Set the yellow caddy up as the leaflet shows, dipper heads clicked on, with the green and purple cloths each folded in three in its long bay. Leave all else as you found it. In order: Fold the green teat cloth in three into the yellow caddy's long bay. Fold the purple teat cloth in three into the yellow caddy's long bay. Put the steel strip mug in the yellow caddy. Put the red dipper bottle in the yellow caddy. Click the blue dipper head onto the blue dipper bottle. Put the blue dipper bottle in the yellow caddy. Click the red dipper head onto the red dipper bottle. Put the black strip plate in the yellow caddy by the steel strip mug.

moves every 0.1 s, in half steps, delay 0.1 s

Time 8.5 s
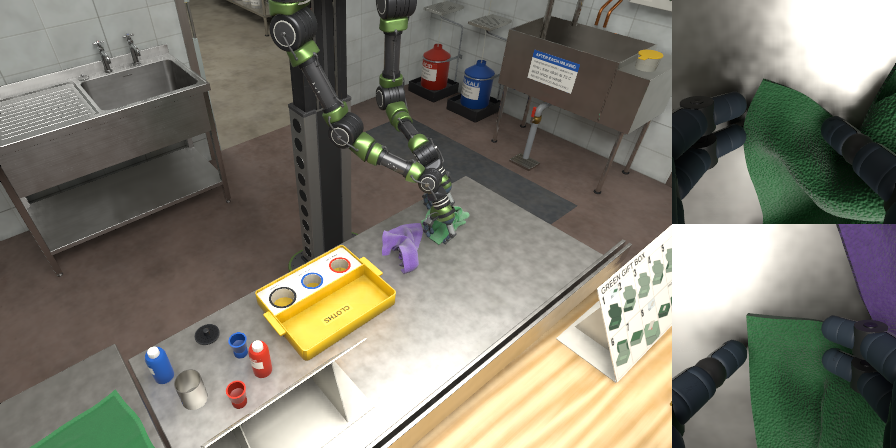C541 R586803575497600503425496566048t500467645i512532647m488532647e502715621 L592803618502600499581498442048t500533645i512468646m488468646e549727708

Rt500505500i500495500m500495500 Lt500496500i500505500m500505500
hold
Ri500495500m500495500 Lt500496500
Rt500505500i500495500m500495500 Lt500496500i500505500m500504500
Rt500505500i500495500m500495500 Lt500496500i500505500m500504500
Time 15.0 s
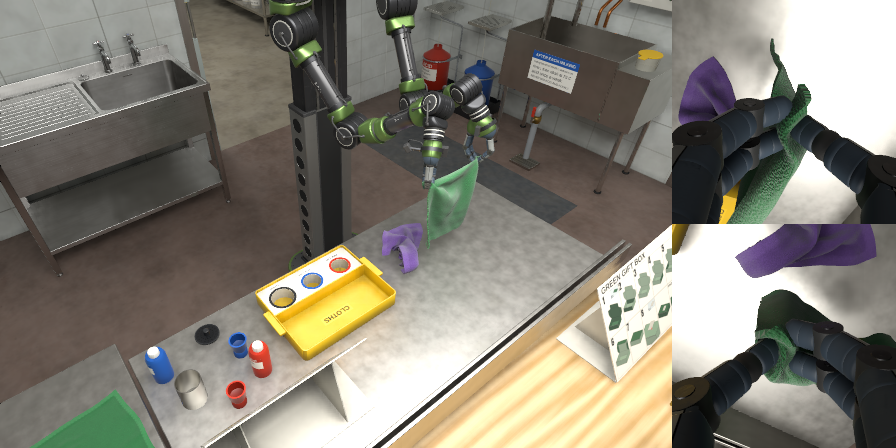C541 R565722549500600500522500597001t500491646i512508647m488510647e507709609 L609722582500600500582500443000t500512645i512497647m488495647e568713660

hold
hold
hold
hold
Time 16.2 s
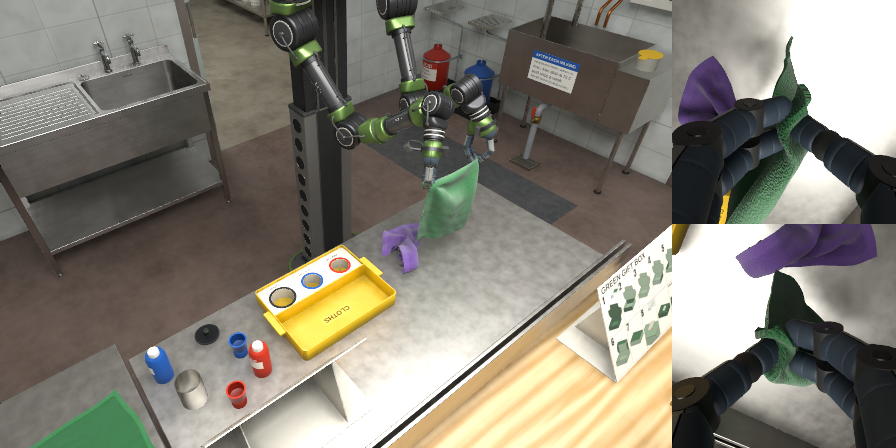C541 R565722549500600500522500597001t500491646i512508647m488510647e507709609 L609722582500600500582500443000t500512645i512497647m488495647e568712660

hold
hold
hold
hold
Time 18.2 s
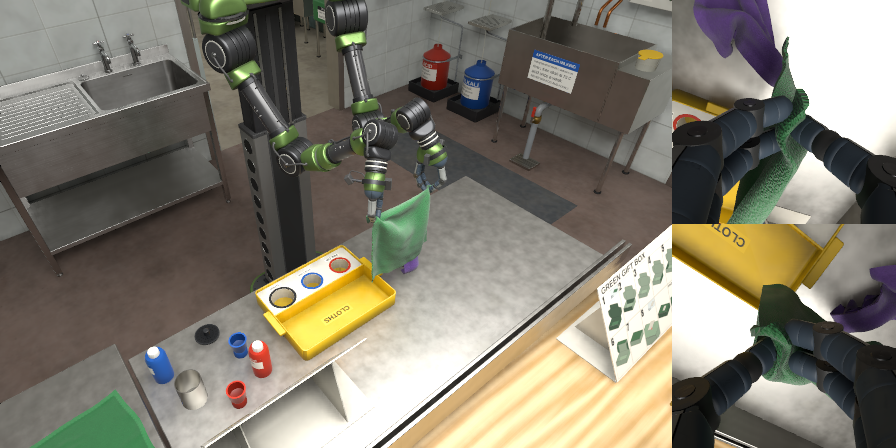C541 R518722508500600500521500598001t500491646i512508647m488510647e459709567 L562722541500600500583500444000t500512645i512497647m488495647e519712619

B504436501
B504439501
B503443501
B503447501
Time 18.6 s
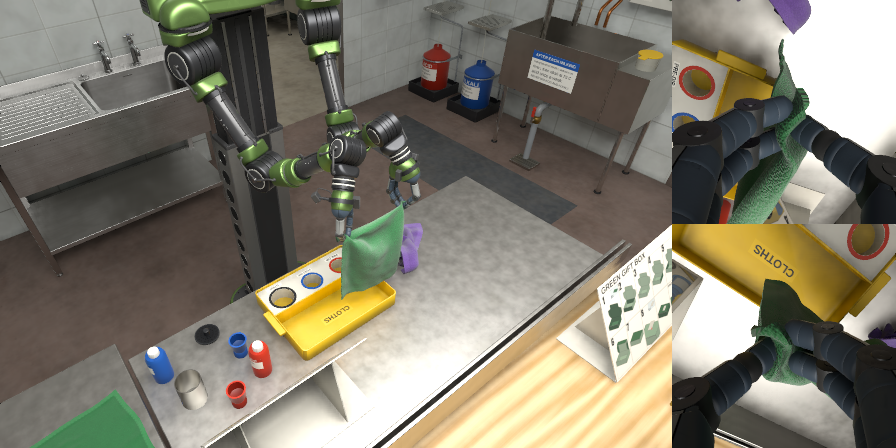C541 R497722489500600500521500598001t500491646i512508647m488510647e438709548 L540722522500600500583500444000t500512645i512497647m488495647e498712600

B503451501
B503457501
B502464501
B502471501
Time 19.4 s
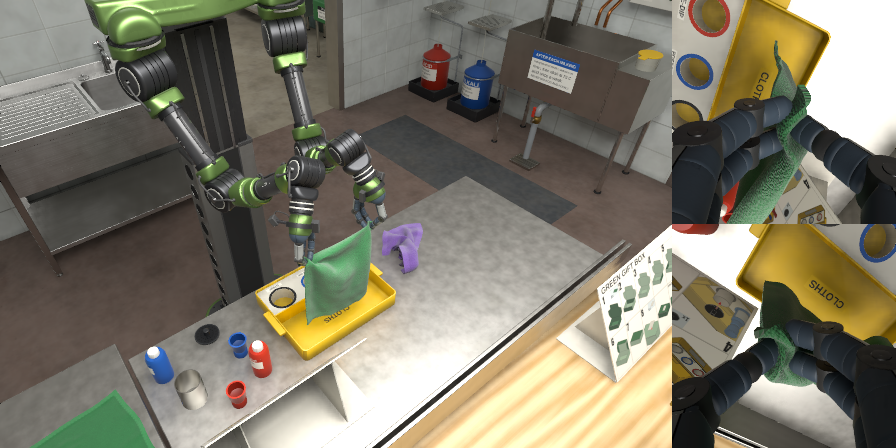C541 R473722468500600500521500598001t500491646i512508647m488510647e415709527 L516722502500600500583500445000t500512645i512497647m488495647e474713580

hold
hold
hold
hold
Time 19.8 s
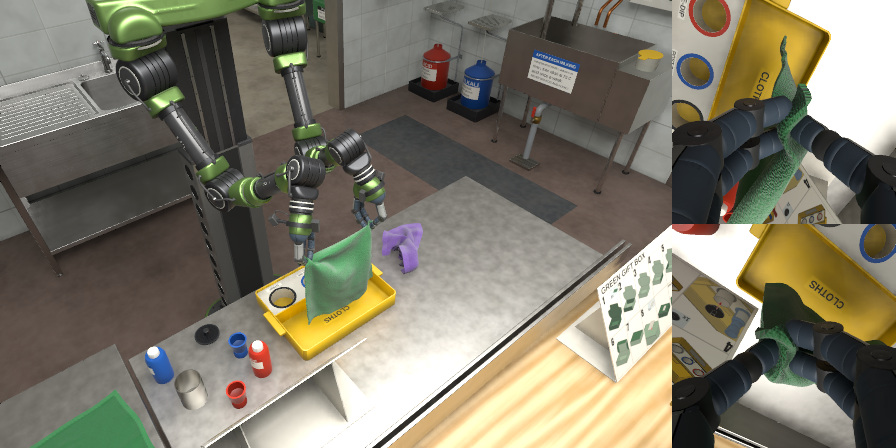C541 R474722469500600500521500598001t500491646i512508647m488510647e414709527 L517722502500600500583500445000t500512645i512497647m488495647e474712579

R496498500 L496498500
hold
hold
hold
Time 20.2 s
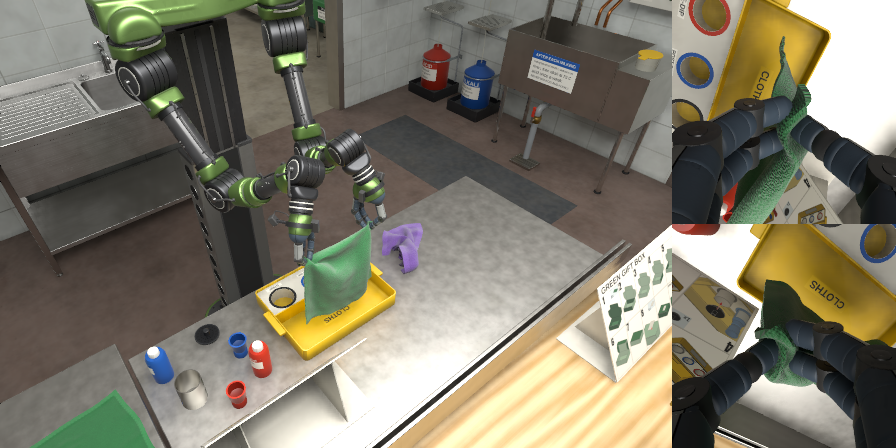C541 R474722468500600500521500598001t500491646i512508647m488510647e414709527 L517722502500600500583500445000t500512645i512497647m488495647e474712579

hold
hold
hold
hold
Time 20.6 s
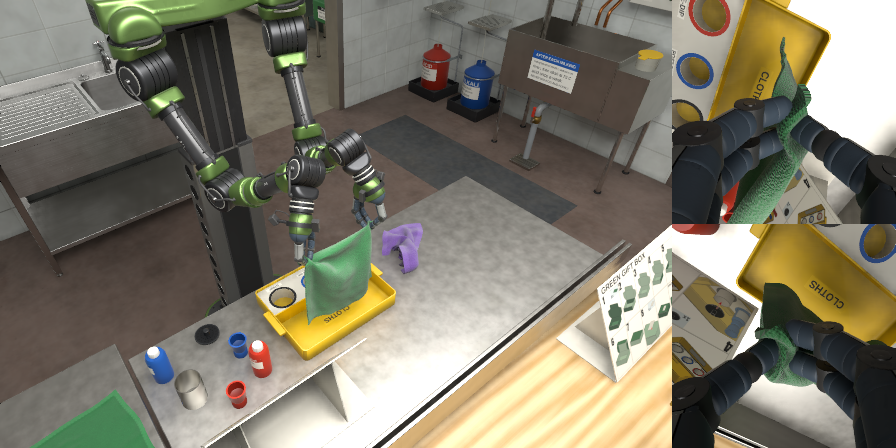C541 R474722468500600500520500598001t500491646i512508647m488510647e414709527 L517722502500600500583500445000t500512645i512497647m488495647e474712579

hold
hold
hold
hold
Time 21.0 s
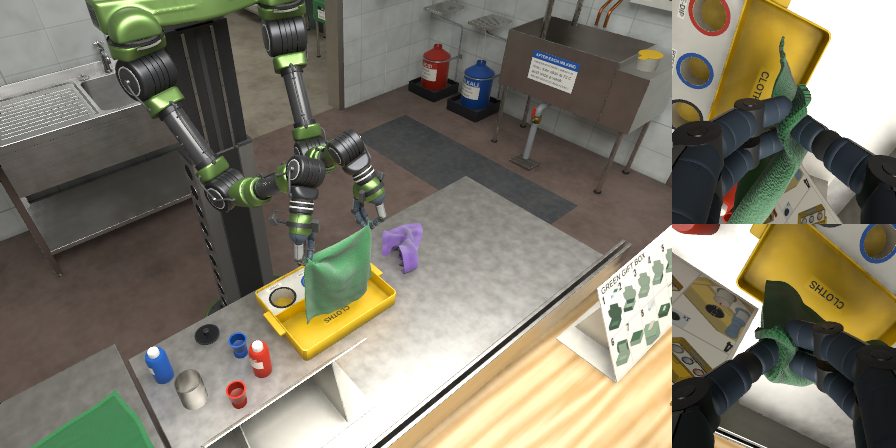C541 R474722468500600500520500598001t500491646i512508647m488510647e414709527 L517722502500600500583500445000t500512645i512497647m488495647e474712579

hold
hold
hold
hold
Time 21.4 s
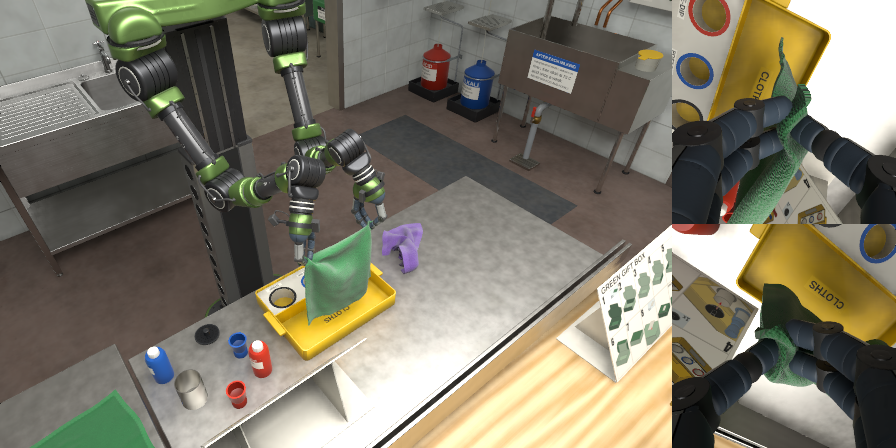C541 R474722468500600500520500598001t500491646i512508647m488510647e414709527 L517722502500600500583500445000t500512645i512497647m488495647e474713579

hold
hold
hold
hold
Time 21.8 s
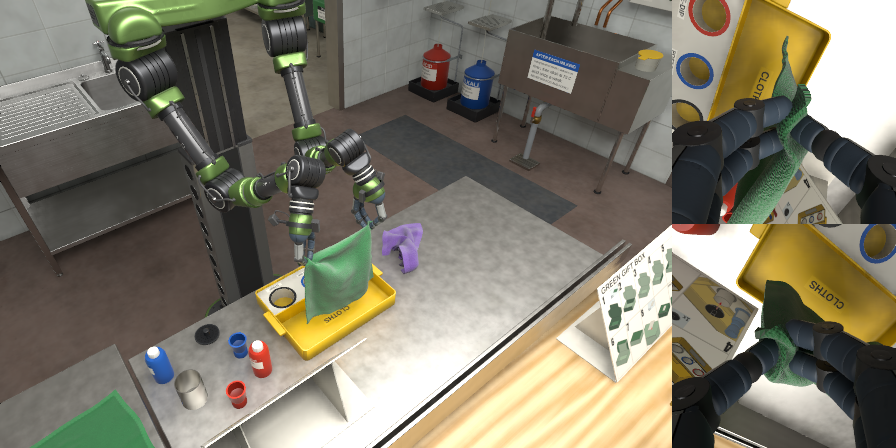C541 R474722468500600500520500598001t500491646i512508647m488510647e414709527 L517722502500600500583500445000t500512645i512497647m488495647e474713579

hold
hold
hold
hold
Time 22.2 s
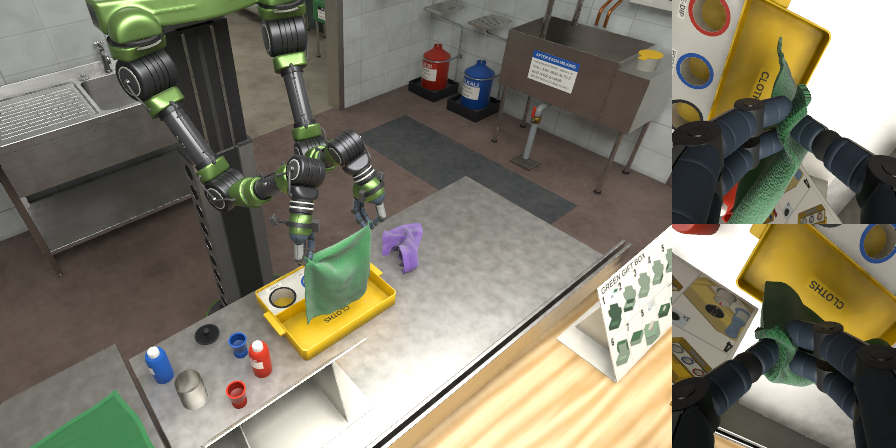C541 R474722468500600500520500598001t500491646i512508647m488510647e414709527 L517722502500600500583500445000t500512645i512497647m488495647e474713579

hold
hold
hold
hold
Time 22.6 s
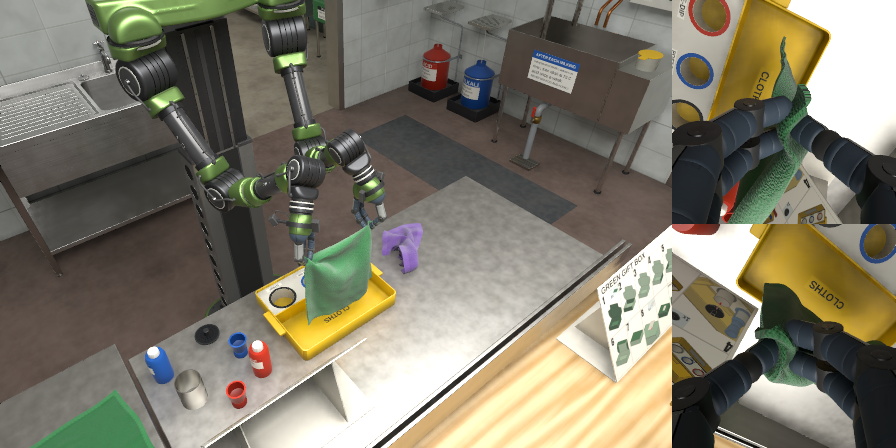C541 R474722468500600500520500598001t500491646i512508647m488510647e414709527 L517722502500600500583500445000t500512645i512497647m488495647e474713579

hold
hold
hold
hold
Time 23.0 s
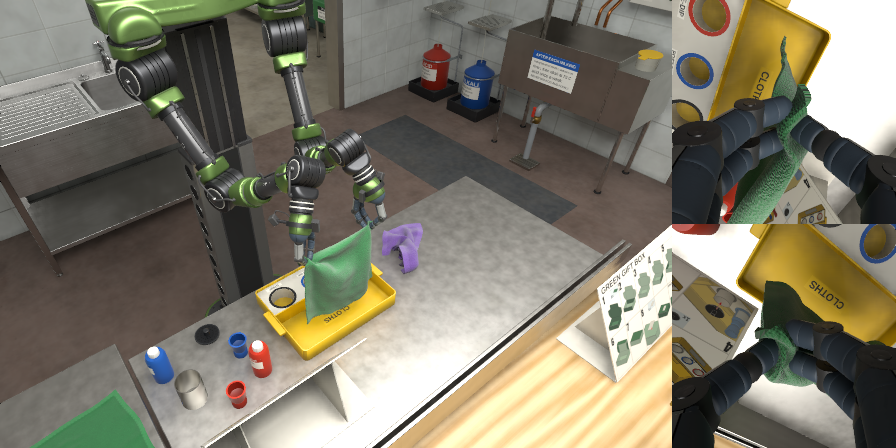C541 R474722468500600500520500598001t500491646i512508647m488510647e414709527 L517722502500600500583500445000t500512645i512497647m488495647e474713579

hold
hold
R496522500500502500500 L496510496500502500500
R496546498500504500500 L497522490500504500500
R505570484 L508544474500504500500
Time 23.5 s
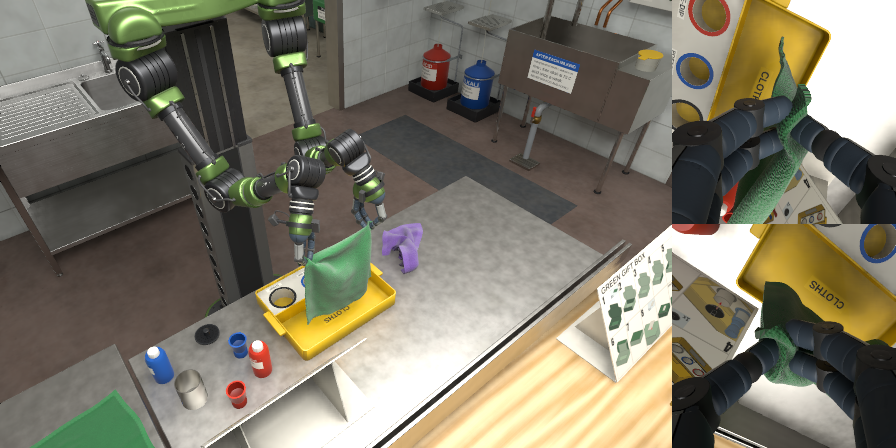C541 R474723468500600500521500598001t500491646i512508647m488510647e414709527 L517722502500600500583500445000t500512645i512497647m488495647e474713579

R518580471 L522562461
R522588469 L527578460
R515588481 L520584473
R489576513 L491576511
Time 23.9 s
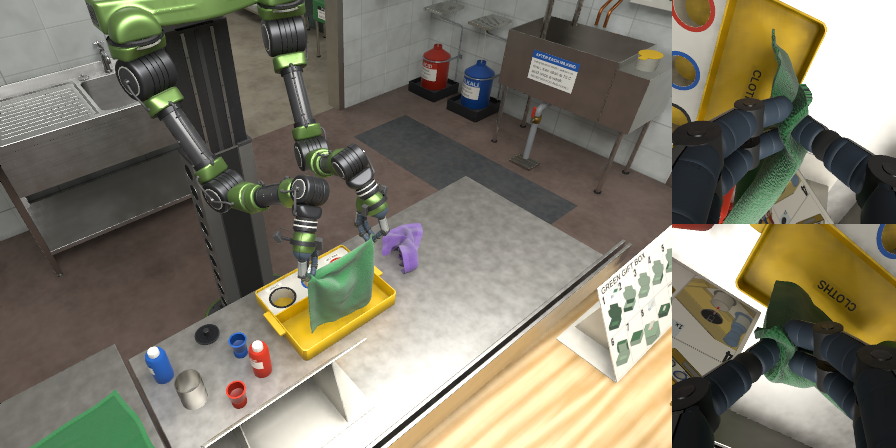C541 R476736464500600501522499598001t500491646i512508647m488510647e413710527 L519732496500600501582500443000t500512645i512497647m488495646e474712579

R461560550 L465562550
R443550575 L443550575
R437546582 L437546584
R439552578 L437552582
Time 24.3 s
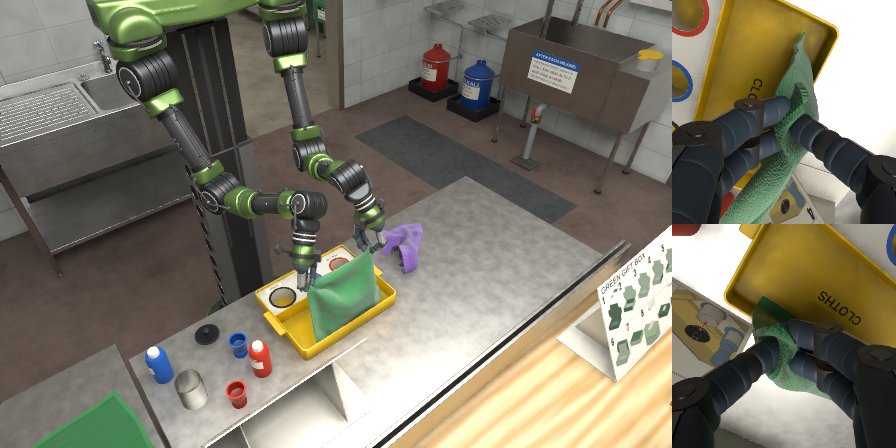C541 R472748469500600500522500598001t500491646i512508647m488510647e406715533 L516744501500600500582500443000t500512645i512497647m488495646e470717587

R446560569 L445560575
R459572553 L456572557
R474578532 L472580536
R502574496 L500578500
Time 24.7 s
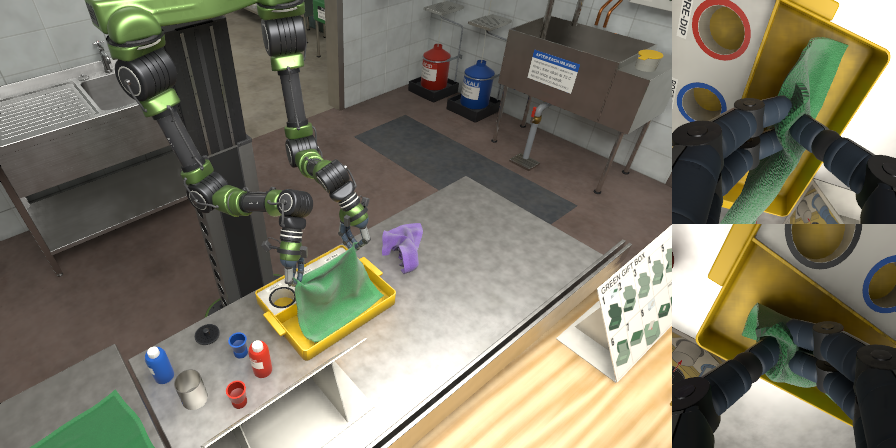C541 R463758482500600500522500598001t500491646i512508647m488510647e394722542 L506754514500600500582500443000t500512645i512497647m488495646e463723601

R528566462 L528570466
R548556437 L548564439
R555556427 L557562429
R555554425 L557560425
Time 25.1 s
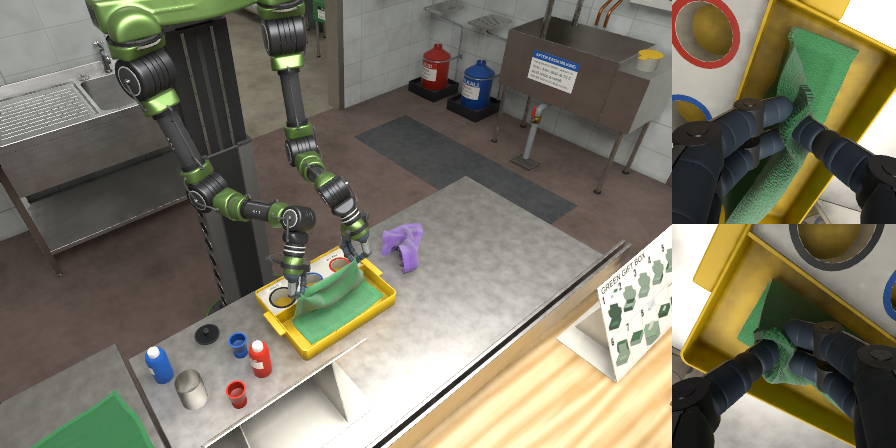C541 R466770478500600501522500598001t500491646i512508647m488510647e397721540 L509767510500600501582500443000t500512645i512497647m488495646e464723600

R555552427 L555560429
R550554433 L550562435
R539556446 L541566447
R509556487 L511564487
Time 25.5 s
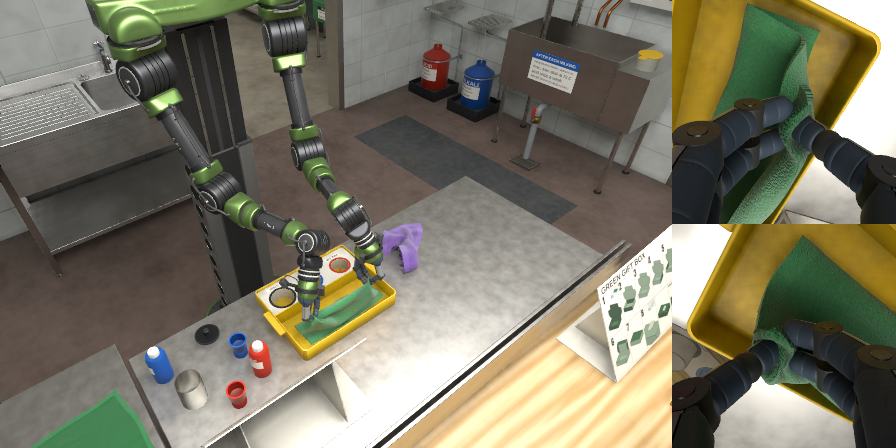C541 R475780465499600501522499598001t500491646i512508647m488510647e408713530 L518778498500600501582501443000t500512645i512497647m488495646e471717587

R476552531 L478560531
R450546565 L450554567
R439538578 L439544578
R446536569 L445540571
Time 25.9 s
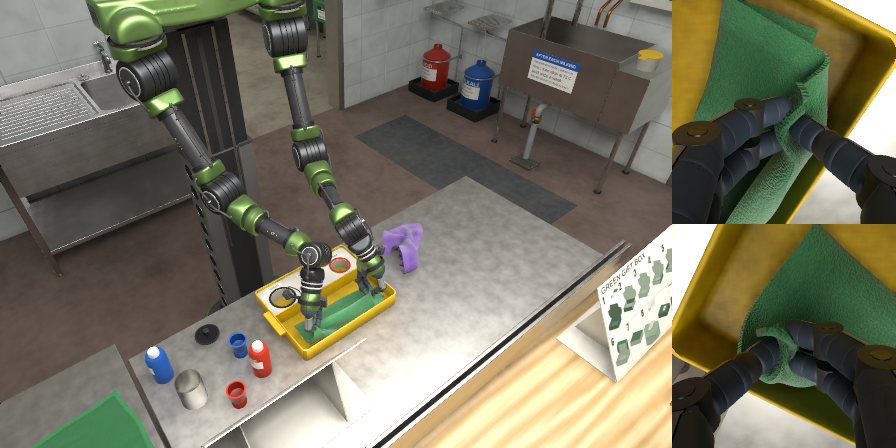C541 R475789466500600501522499598001t500491646i512508647m488510647e408714531 L518789499500600501582501443000t500512645i512497647m488495646e470718588

R461536552 L461536552
R478526527 L480528527
R491514511
L498506504
